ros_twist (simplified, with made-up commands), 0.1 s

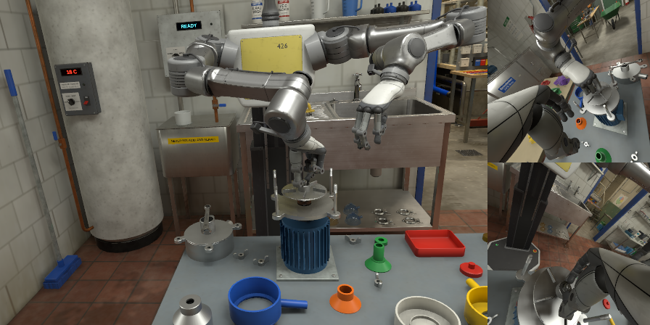R 595 89 241, 1 -2 -100, -82 57 -2, 7, tips 17 34 121, 19 67 122, 7 49 68, -11 47 60. L 573 252 341, 0 0 -100, -71 70 0, 40, tips 14 -22 134, 26 -78 135, 7 -79 135, -11 -43 71. Base. Camera 1456 42 602, -94 -12 -32, -10 99 -7

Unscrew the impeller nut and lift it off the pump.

right_twist: {linear: {x: 0.003, y: -0.008, z: 0.001}, angular: {x: 0.03, y: 0.01, z: -2.01}}
right_gripper: {position: 0.010}
right_thumb: {thumb_x: 0.000, thumb_y: 0.000, thumb_z: 0.000}
right_index: {index_x: 0.000, index_y: 0.000, index_z: 0.000}
right_middle: {middle_x: 0.000, middle_y: 0.000, middle_z: 0.000}
right_ring: {ring_x: 0.000, ring_y: 0.000, ring_z: 0.000}
left_twist: {linear: {x: 0.000, y: 0.000, z: 0.000}, angular: {x: 0.00, y: 0.00, z: 0.00}}
left_gripper: {position: 0.040}
left_thumb: {thumb_x: 0.000, thumb_y: 0.000, thumb_z: 0.000}
left_index: {index_x: 0.000, index_y: 0.000, index_z: 0.000}
left_middle: {middle_x: 0.000, middle_y: 0.000, middle_z: 0.000}
left_ring: {ring_x: 0.000, ring_y: 0.000, ring_z: 0.000}
cmd_vel: {linear: {x: 0.000, y: 0.000}, angular: {z: 0.00}}
